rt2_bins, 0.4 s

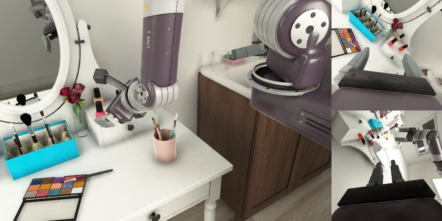R 344 26 316, 30 95 -12, -89 33 32, 25. L 353 440 258, 85 15 -50, 39 -82 42, 94. Camera -242 614 585, 76 -42 -50, -50 -86 -4

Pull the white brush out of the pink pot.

0 135 189 83 86 145 94 187 128 129 128 128 128 128 0
